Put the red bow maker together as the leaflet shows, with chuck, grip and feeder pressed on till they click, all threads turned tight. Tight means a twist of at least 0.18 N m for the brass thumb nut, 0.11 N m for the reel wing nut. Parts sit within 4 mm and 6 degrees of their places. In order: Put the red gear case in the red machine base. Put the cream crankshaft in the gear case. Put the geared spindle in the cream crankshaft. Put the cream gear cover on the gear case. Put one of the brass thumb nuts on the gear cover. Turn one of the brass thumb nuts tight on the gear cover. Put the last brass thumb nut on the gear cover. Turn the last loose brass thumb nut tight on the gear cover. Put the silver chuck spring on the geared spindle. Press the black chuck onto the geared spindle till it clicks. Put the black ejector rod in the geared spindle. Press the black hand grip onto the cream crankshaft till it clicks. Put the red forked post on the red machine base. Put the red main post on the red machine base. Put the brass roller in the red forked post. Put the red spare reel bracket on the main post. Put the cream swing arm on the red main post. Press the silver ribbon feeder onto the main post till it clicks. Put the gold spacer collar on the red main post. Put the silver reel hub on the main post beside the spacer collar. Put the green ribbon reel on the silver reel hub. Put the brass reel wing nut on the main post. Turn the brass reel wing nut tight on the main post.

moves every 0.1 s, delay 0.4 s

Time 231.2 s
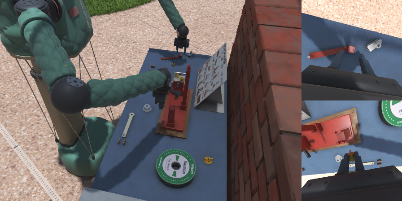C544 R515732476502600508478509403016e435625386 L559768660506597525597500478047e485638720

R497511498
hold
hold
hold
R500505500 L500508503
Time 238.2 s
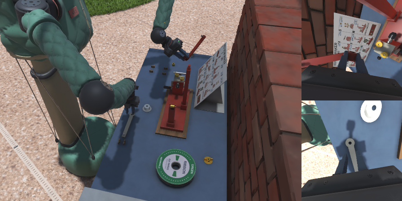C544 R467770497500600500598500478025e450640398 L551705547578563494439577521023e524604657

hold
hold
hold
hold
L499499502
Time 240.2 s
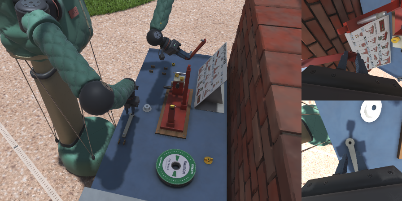C544 R467770497500600500598500478025e450640398 L550691528586549488473565571023e526593637

L498488485515509492500e501500483
L498490486515509492500e499493478
L499489487515509491500e500499483
L499492489515508491500e501504486
L499494491515508491500e501504486
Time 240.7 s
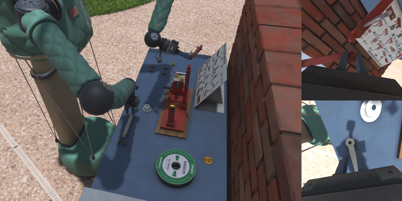C544 R467770497500600500598500478025e450640398 L550685520590541485493548588023e526589628

L499496493515508491500e502508490
L499500496516507491500e503513494
L500503499515506492500e504519499
L499507501509504494500
L499511502504502497500
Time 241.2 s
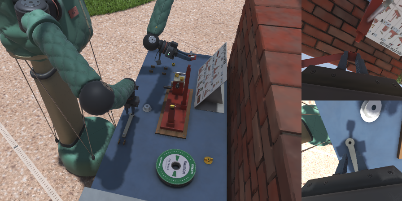C544 R468770497500600500598500478025e450640398 L550682513593532481513520597023e525586620

L499509501
L499502501
hold
hold
hold
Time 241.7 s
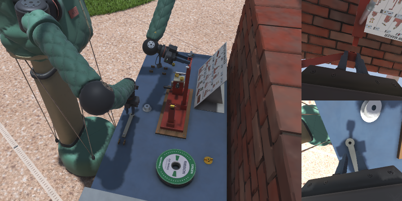C544 R468770497500600500598500478025e450640398 L550686512594526479522500598023e527592618

hold
R499499502 L500499502
L500498503
hold
hold
hold
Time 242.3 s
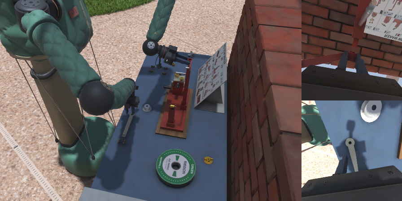C544 R467770497500600500597500478025e450640398 L550686512594526479522500598023e527592618

L498503501e503515503
L499507501500501500500e504523506
L499508502e504525508
L499506501e503521505
L499504501e502516502
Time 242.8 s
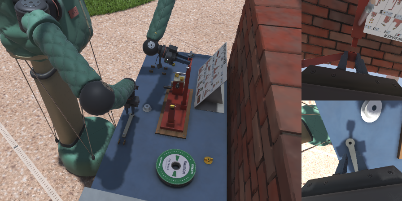C544 R467770497500600500598500478025e450640398 L550686512594526479522500598023e527592618

R499498501 L499503501
hold
hold
hold
R500509502500500500519 L499506502
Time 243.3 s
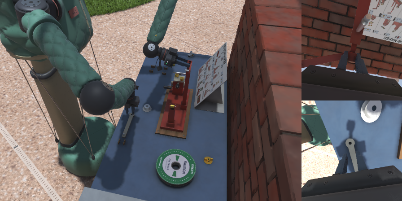C544 R467770497500600500598500478025e450640398 L551690512594526478523500597023e528601622

R500519502 L499513502
R500523502 L499514502
R500519501 L499509501
R499515501 L499504501
R498510501
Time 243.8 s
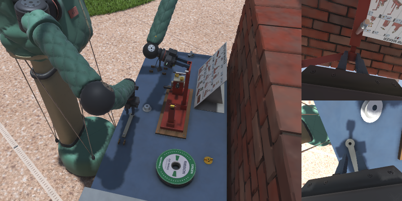C544 R468774497500600500597500478031e451643399 L550694512594526478523500597023e529604621

R499505501
R499501501
hold
hold
R499499501500500500460 L499500501500500501513
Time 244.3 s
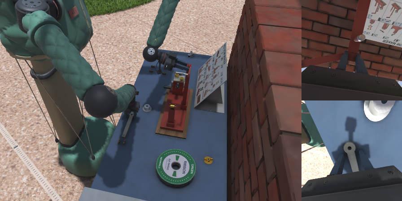C544 R468781498500600500597500478044e452648401 L550696512594526478523500597023e529606621

R499499501500500500460
R499499501499500500461
hold
R499497501500500500500 L497499502
R499488501 L488496504
R500478502501501498500 L479494508
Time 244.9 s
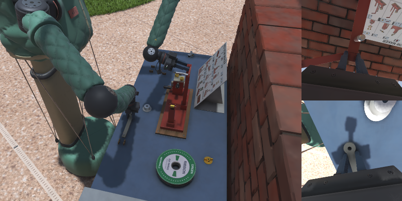C544 R468782498500600500597500478021e452648401 L550696512594526478523500597033e529606621

R503474503504506493500 L478500520
R505475505507510489500 L482510533e501517526
R507476507508511486500 L492517544e499540551
R510476509508511485500 L503521549
R512476511509512486500 L511522552e489545568
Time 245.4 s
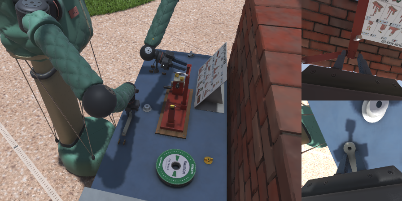C544 R468775498504600503597497474021e448645398 L544696516594526478523500597036e529606623

R514476510509512486500 L512521550500499500500e484550572
R514476510509512486500 L512524551499497504500e481541566
R515475511509511486500 L513522548498495509500e482519553
R515477511508511486500 L512523547497492513500e483510545
R517476511508512485500 L513522547496490515500e484502540
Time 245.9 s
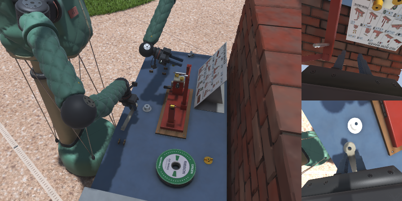C544 R473764502528595514587481455021e435648389 L545706538594527478522500597036e527620647

R518477511509512485500 L514525549496490516500e483500538
R518477512509511486500 L514524548496491516500e482499537
R519476512509511486500 L514524550496490516500e482497535
R519477512508512486500 L513524550496490516500
R519477511508512486500 L514524550496490516500
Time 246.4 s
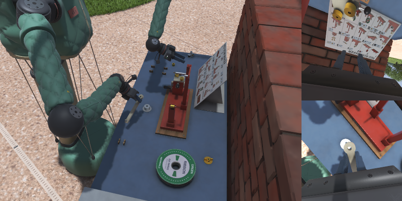C544 R483751508557580519567469432021e422658385 L553720565588547489507509599036e516631680

R519477511508512486500 L513524548496491516500
R520478510509511485500 L513523548497491515500e485494523
R521478510509512485500 L513523549496490516500e487494518
R520479508509512485500 L514522548496490516500
R520480508508512486500 L513522547496491515500
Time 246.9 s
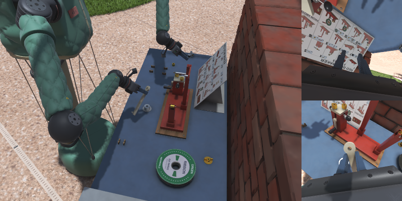C544 R493740513576563516545467417021e420667388 L560732589573568498488515598036e507630696

R520480507508512486500 L513521548497491515500
R520481507509511486500 L513520548497491515500e494497507
R520483505509511485500 L513518547497491515500
R520484503508512486500 L513516548497491514500e492508508
R520485502508512486500 L512515549497491514500e492514507
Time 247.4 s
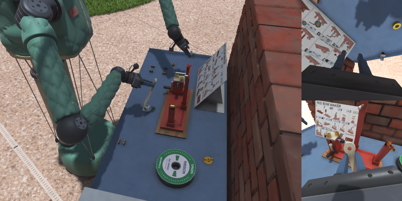C544 R504729518592539506518473405021e422680395 L567745615551586504467516593036e498628708

R520486501509512486500 L511514550496492514500e495510504
R520488498509511486500 L511511548496492514500e501504499
R519492496508511487500 L510510549497492514500
R518495495505507491500 L510506547498492513500
R516496495503504495500e509500509 L509504545497492512500
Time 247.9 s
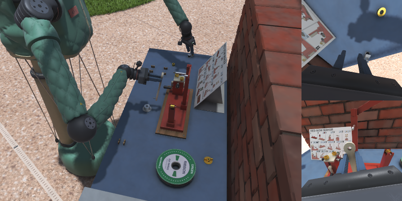C544 R516721520598514490492487401021e426692405 L575755641526597504449510585036e491629715

R508498496 L504508529498495508500
L501509514499498504500
L498506502
hold
L499498498
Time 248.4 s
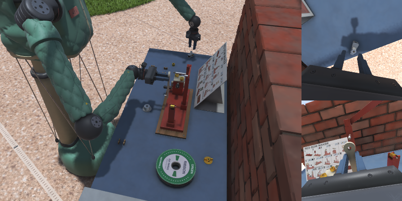C544 R526718518597500477477500403021e431698413 L581761666501600500436501577036e489632717

R499499500
hold
L499498500
L499498499
R498499498 L498497498
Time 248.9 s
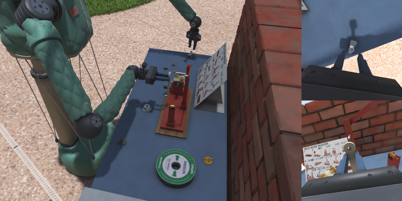C544 R526719518597500477477500403021e431698413 L581763667500600500436500577036e490633716

R498499497
hold
R499498499 L499498499
R499498500
R500495500
R501487499500499499500
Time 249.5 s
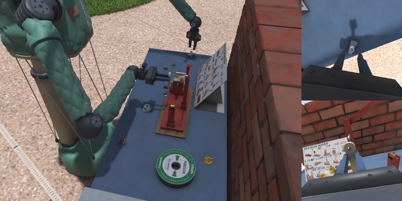C544 R526719518597500477477500403021e430698413 L581763667500600500436500577036e490633716

R503483498
R505487497
R507493497
R508496497501500500500
R507498497
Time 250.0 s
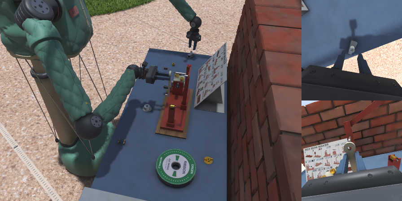C544 R527715518598500478478500402021e431697412 L581763667500600500436500577036e490633716

R507498497
R506498498
R504498498
R501499498
R500500498
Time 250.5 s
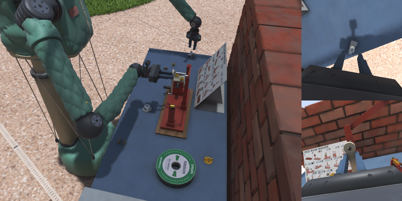C544 R531713516598500478478501402021e432696412 L581763667500600500436500577036e490633716

R500500500
R500499501
hold
R500497499
hold
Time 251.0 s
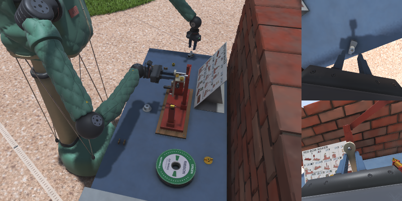C544 R533714516598500478478501402021e432695412 L581763667500600500436500577036e490633716

R500497498
R500498498
R502499498e506497501
R502499498
hold
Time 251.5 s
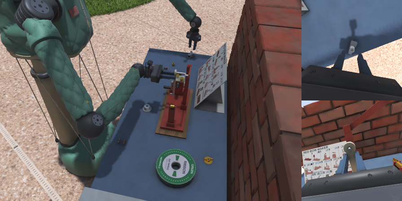C544 R534713516598500478478501402021e433695412 L581763667500600500436500577036e490633716

hold
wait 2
R514499496 L497508499501505500504
R528499493 L497518499501510500500
R528498493 L498521499500509500500
R520498495 L499519499
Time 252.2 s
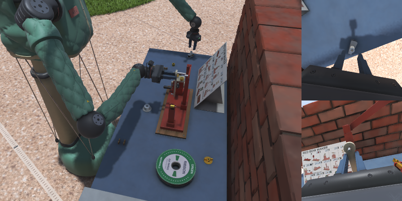C544 R535713516598500478478501402021e434694412 L581763667500600500436500577036e490633716

R512498496 L498514499500501500500e511511486
R507498497 L498509500
L499503499
hold
R500498499 L499498499
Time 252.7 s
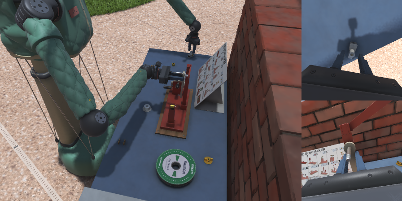C544 R547714513598500478478501402021e437693413 L581773666500600500444500583040e492638713

hold
R500498499500500498513 L499498499500500500460
hold
hold
hold
